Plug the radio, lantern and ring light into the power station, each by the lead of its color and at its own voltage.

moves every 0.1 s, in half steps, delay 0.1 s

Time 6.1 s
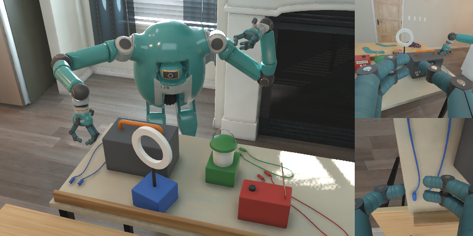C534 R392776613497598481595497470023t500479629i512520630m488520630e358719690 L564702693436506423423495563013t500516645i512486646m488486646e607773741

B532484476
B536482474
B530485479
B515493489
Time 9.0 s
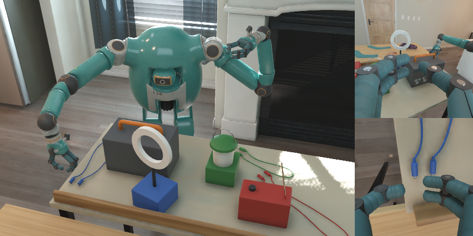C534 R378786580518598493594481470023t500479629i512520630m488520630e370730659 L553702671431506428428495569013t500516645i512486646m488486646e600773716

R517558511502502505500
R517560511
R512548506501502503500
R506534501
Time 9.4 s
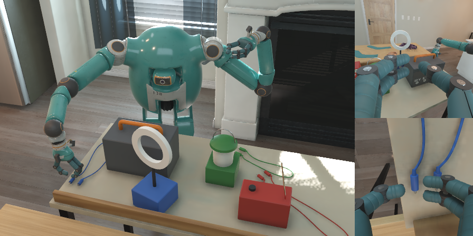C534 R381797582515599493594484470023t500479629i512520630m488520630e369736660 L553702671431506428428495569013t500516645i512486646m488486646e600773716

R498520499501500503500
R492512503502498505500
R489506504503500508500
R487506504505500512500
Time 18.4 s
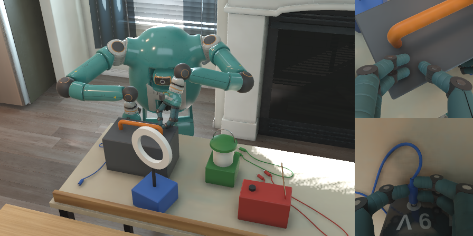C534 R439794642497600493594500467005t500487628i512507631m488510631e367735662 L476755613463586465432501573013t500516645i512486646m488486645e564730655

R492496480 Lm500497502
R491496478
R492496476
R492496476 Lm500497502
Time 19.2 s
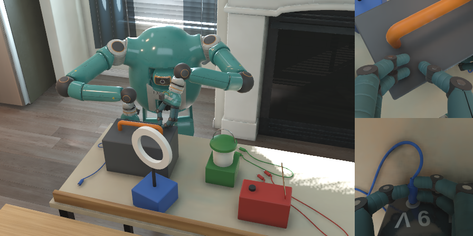C534 R438794640497600493594500467005t500486628i512507631m488510631e367735662 L476755613463586465432501574013t500516645i512486646m488487646e564731655

Lm500495503
R501498494 Lm500494503
R502500501 Lm500493503
R503500504
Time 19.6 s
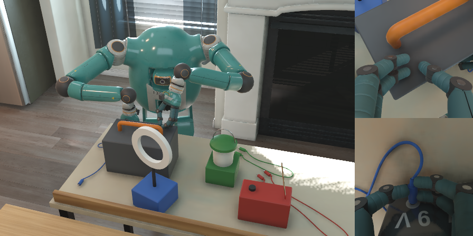C534 R437794639497600493594500467005t500486628i512507631m488510631e367735662 L476755613463586465432501574012t500516645i512486646m488488646e564731655

Lm500492503
Lm500491504
hold
L502512501m500490504
L502498501
L500482500m500490504
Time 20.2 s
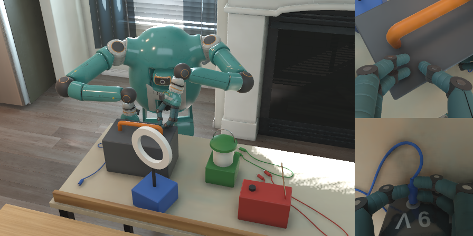C534 R438794640497600493594500467005t500486628i512507631m488510631e366735662 L476755613463586465432501574012t500516645i512486646m488487646e564730655

L492456494504498502500m500491503
L479436489506494505500m500501499
R500500500 L462430486512490508500m500506497
Rt500519487m500482488 L446430479515486510500
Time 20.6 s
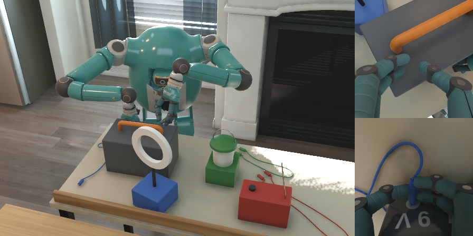C534 R438794640497600493594500467005t500486628i512507631m488510632e366735662 L474746612463587467431497572017t500516645i512486646m488478649e561725653

L428440470518484513500
L415452464520482514500m500502499
L405472461522480514500
L400486458522478514500m500501500
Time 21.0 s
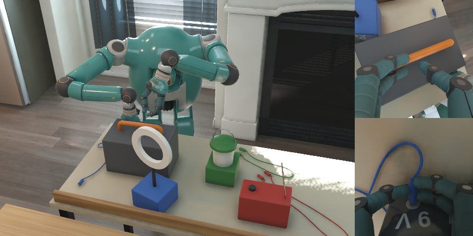C534 R438794640497600493594500467005t500486628i512507631m488510631e367735662 L459734607458587475424482562014t500516645i512486646m488484647e544716650

L406508459522478514500
L420526464521480511500
L440546472520482510500
L460556482518484509500
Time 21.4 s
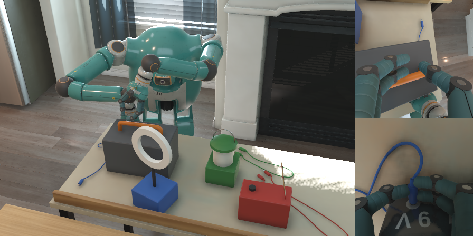C534 R438794640497600493594500467005t500486628i512507631m488510631e367735662 L439734599454587484418465545014t500516646i512486646m488485647e521712651

L481560488512488506500
L494554495507492504500
L501540498504494502500
L500524500502498501500
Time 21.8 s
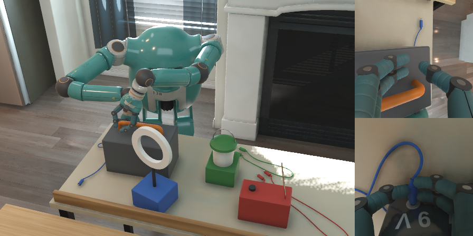C534 R438794640497600493594500467005t500486628i512507631m488510631e367735662 L433746597452587489416457534014t500516646i512486646m488485647e515717652

L500520500
L500524500
L500526500
L500524500
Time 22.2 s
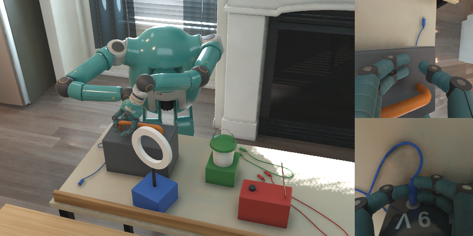C534 R438794640497600493594500467005t500486628i512507631m488510631e366735662 L433751597451587489416457533014t500516646i512486646m488485647e516720651

L500520500
L500516500
L500516500
L499518502
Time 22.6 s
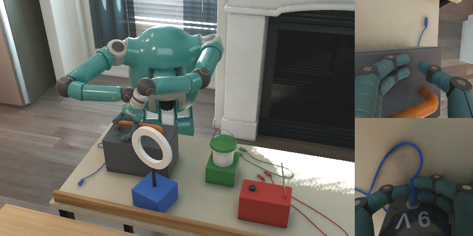C534 R438794640497600493594500467005t500486628i512507631m488510631e367735662 L434755597451587489416457533012t500516646i512486646m488487645e517722651

L496516503m500495502
Lm500493503
Lm500491504
Lm500489505
Lm500488505
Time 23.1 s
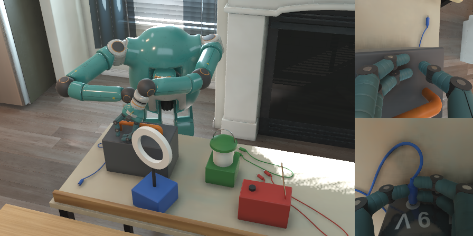C534 R438794640497600493594500467005t500486628i512507631m488510631e366735662 L434756596451587489416457533011t500516646i512486646m488491644e517723651

R496498494 L495516502m500487506
R495498488 L495518502m500486506
R494498481 Lm500485506
R492498476 Lm500483506
R491496473 Lm500482507
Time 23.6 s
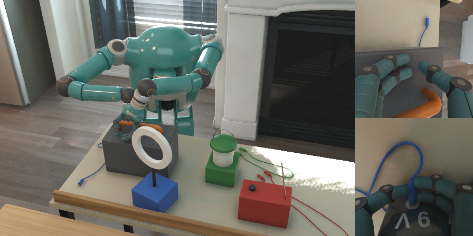C534 R438794639497600494594500467005t500486628i512507631m488510631e366735662 L434755596451586488416457533011t500516645i512486646m488490644e517723651

R489496472 Lm500481507
R491496473
Lm500480506
Lm500480506
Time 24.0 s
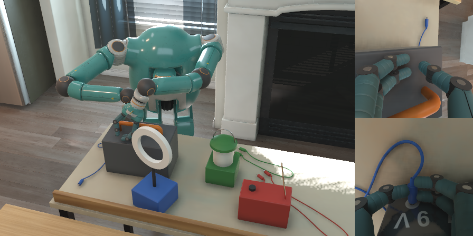C534 R437794639497600494594501467005t500486628i512507631m488510631e366735662 L434755596451586488416457533012t500516646i512486646m488489646e517723651

Lm500479506
L496524507m500478506
R496498485
R499498493 Lm500477506
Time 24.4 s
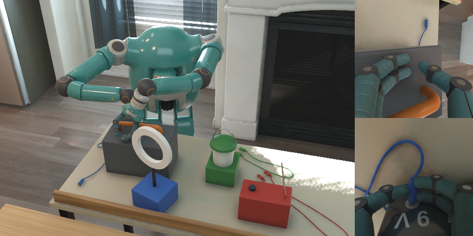C534 R437794638497600493594501467005t500486628i512507631m488510631e366734662 L434755596451586488416457533012t500516645i512486646m488488646e517723651

R501500498 Lm500476506
R502500501
R502500501 Lm500475506
Lm500474506
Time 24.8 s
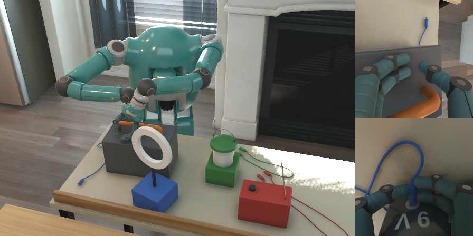C534 R437794639497600492594500467005t500486628i512507631m488510631e366735663 L434755596451586488416457533012t500516646i512486646m488488646e517723651

Lm500473506
hold
Lm500472506
R498500499500494500500
R496500500500486500500 Lm500471505
R496500500500484500500
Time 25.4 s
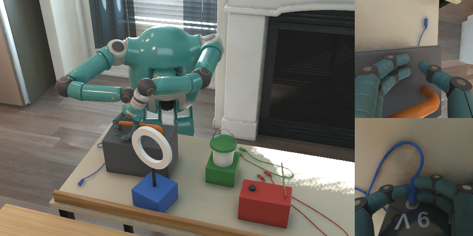C534 R437794639497600493595500468005t500486628i512507631m488510631e366735663 L434755596451586488416457533012t500516646i512486646m488488646e517723651

R496500498500486500500 Lm500470505
Lm500470506
hold
Lm500470506
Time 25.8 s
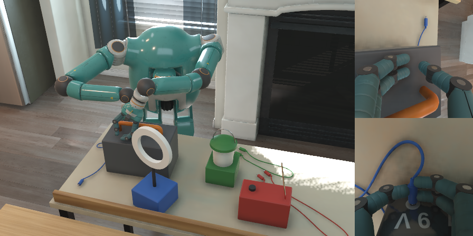C534 R437794639498600492597500477005t500486628i512507631m488510631e365734663 L433755597451586488416457533013t500516646i512486646m488486645e517723651

hold
Lm500469506
R497500492
R496500487
R496500482500500500500 Lm500469506
R493500479
R493498474 Lm500469506
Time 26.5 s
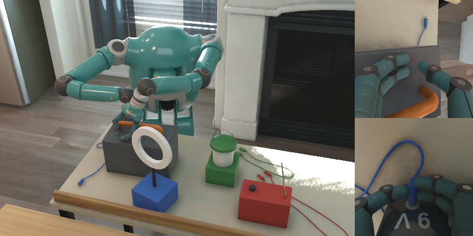C534 R437794639498600493598500478005t500486628i512507631m488510631e365734663 L433755597451586488416457533013t500516646i512486646m488486646e517723651

R492498471
R493498470
R493500474
R495500475
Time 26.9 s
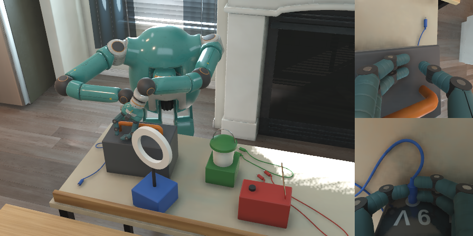C534 R436794637498600493598500478005t500486628i512507631m488510631e365734663 L433754596450586488416457533014t500516646i512486646m488485646e517723651

hold
hold
hold
R498500486 Lm500471505
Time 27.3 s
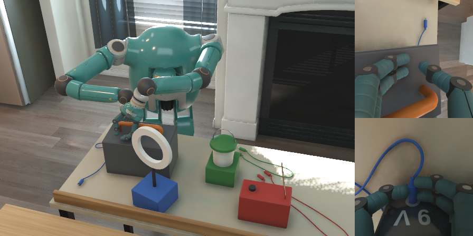C534 R436794637498600493598500478005t500486628i512507631m488510631e365734663 L433754596450586487416457533014t500516646i512486646m488484646e517722651

R501500494 Lm500471506
R503500499 Lm500472506
R503500504
R503500504
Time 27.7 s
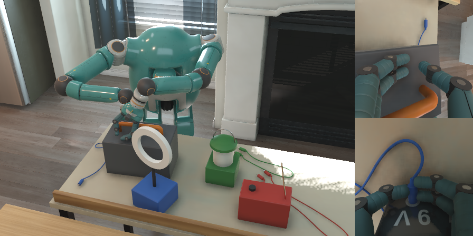C534 R436794637498600492598500478005t500486628i512507631m488510631e365734663 L433754596451586488416457533014t500516646i512486646m488485646e517722651

hold
hold
hold
Rt500519488m500483489 Lt500504500i500495500m500467505
Rt500513492i500490493m500489492 Lt500513500i500487500m500456502
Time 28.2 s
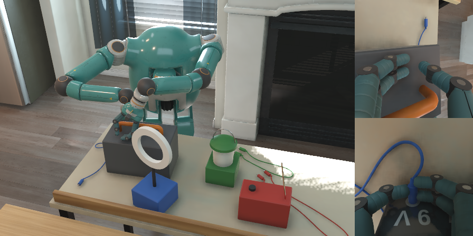C534 R436794638498600493597500478005t500486628i512507631m488510631e365734663 L434754596451586488416457533013t500516646i512486646m488485646e517722651

Rt500502499i500503498m500501497 Lt500521500i500479500m500445497
Rt500493502i500512500m500509499 Lt500520500i500480500m500439494
Rt500492503i500513500m500510499 Lm500438493
Rt500491502i500512500m500509499 Li500492500
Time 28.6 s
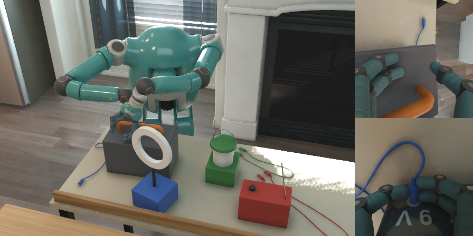C534 R436794638498600493597500478013t500484629i512513630m488515631e365734663 L432754597450586488417456534047t500536646i512467646m488476644e516722651

Rt500496500i500506500m500505500 Lt500502500i500494500m500444494
Rt500499499i500501500m500501500
Li500495501
Li500495501
R501500498 L513532497504500500500
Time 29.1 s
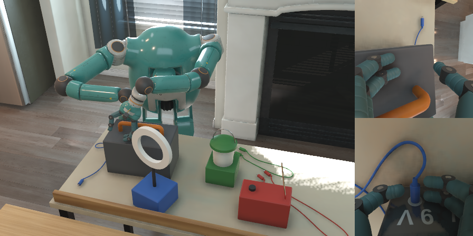C534 R436794638498600492597500478025t500478630i512521631m488520630e365734663 L431753598450586488417456534055t500539646i512463646m488472644e516722651

R503488499 L498518513510506516500i500495501
R504474502 L478494534518514536500
R500458509 L465454556527520556500i500500501e527562500
R491444518 L460416570533520573500i500502500m500466495e525572504
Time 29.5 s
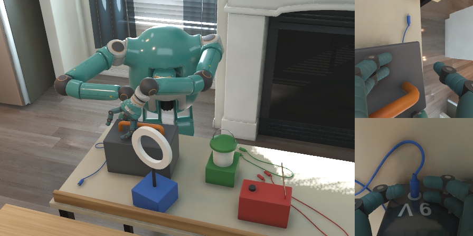C534 R436790638498600493597500478025t500479630i512520631m488520630e365733663 L428748601435576498429440536070t500539646i512459647m488446644e519725651

R472432524 L472378560533514582500i500503500m500485497e523568507
R454426528 L492344543532510583500m500518506
R435428532 L513340531536504579500m500527507
R418428535503500499500 L530340520540500576500m500535506
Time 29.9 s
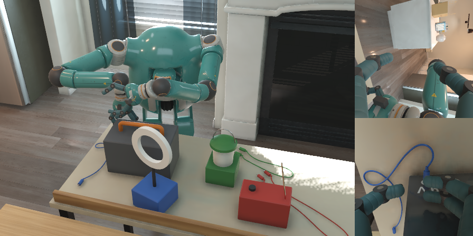C534 R429775644498600492597500478025t500479630i512520631m488520630e359724667 L423720613405527518478405522077t500539646i512461647m488430643e523737652

R410426533 L543344508545498570500m500526502
R408428532 L550348498552498565500
R416436529500500500500 L555356494560500559500m500508500
R429446525 L555366490569504555500e479524510
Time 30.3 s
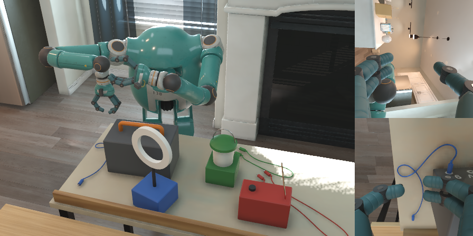C534 R409759651498600492598500478025t500479630i512520631m488520630e346709688 L432685614405473515526404487062t500539646i512461647m488460647e524745653

R446460518 L552378481576510550500m500502500
R466474510 L548392477581518548500
R485488504 L539408472585522545500
L530424468588526542500
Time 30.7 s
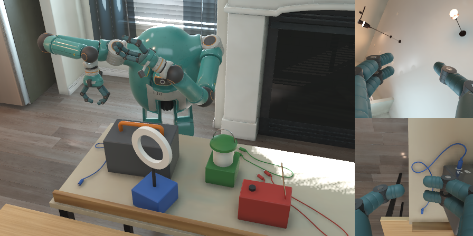C534 R400751654498600492598500478025t500479630i512520631m488520630e342699705 L444659610422438496550441437061t500539646i512461647m488462647e521747655

L522444466587528537500
L514460464583530535500
L510482458582528533500
L508500448583524531500
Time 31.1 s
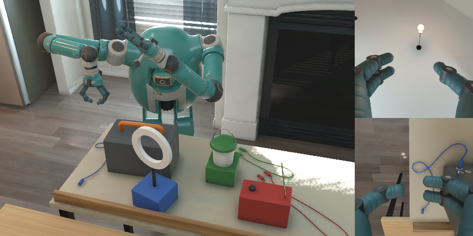C534 R399751654498600492598500478025t500479630i512520631m488520630e342699705 L448647602436430468541504409061t500539646i512461647m488462647e530739651

L512518437585516527500
L512538432588510525500
L519556431590504521500e538418510
L533576431592496517500
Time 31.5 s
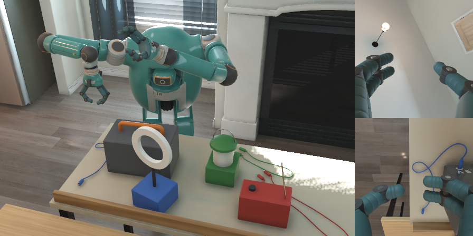C534 R399751654498600492598500478025t500479630i512520631m488520630e342699705 L450652588443449436524564427061t500539646i512461647m488462647e545718650

L553588435591486510500
R500502500 L573604445589480505500
L597610459589474500500
L620612480589470496500
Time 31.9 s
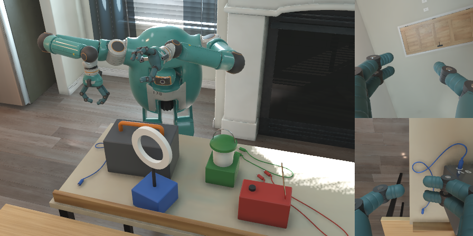C534 R399752654498600493598500478025t500479630i512520631m488520630e342699705 L463673575454497411523596485061t500539646i512461647m488462647e553705653

L637606504589468493500e550462525
L650600536588468491500
L644582557583472491500
L620556565570480495500
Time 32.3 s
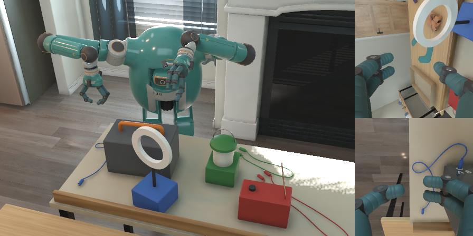C534 R399752654498600493598500478025t500479630i512520631m488520630e342699705 L494696578476555420524583550061t500539646i512461647m488462647e564698658

L580534554548488498500
L539516529525494499500
hold
L498502499
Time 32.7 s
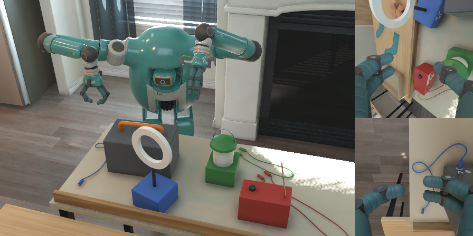C534 R399751654498600492598500478025t500479630i512520631m488520630e342699705 L509703587482576438520565574061t500539646i512461647m488462647e571696662

hold
B501501498
B505506489
B513513474
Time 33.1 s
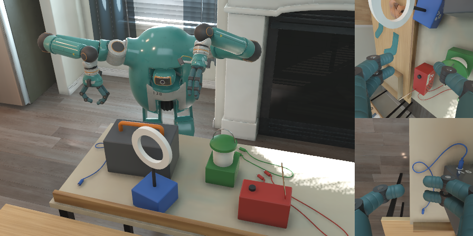C534 R399752655498600492597500477025t500479630i512520631m488520630e342699706 L508703587482577438521564574061t500539646i512461647m488462647e571696661

B521520459
B527526448
B531530441
B533531437
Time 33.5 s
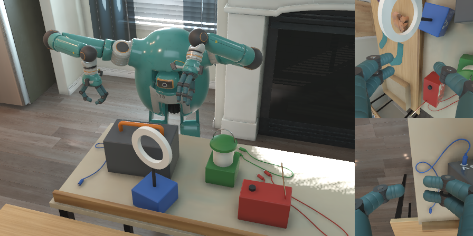C534 R398752656497600493594500465025t500479630i512520631m488520630e347699713 L497703575474577441530564570061t500539646i512461647m488462647e569696644

B532529439
B528526445
B523522454
B517516467
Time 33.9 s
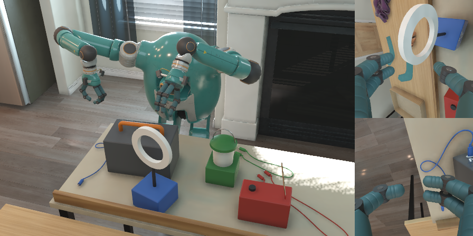C534 R396752657496600493586500449025t500479630i512520631m488520630e356699723 L479703560464577447542564564061t500539646i512461647m488462647e563696615

B509509482
hold
hold
hold
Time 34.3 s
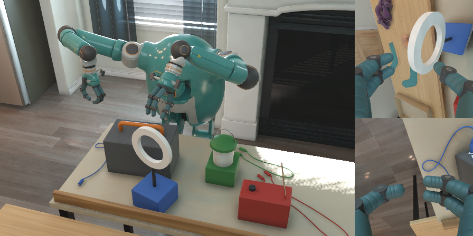C534 R396752658496600494584500445025t500479630i512520631m488520630e360699726 L474703557462577448545564562061t500539646i512461647m488462647e559696605

hold
hold
hold
hold
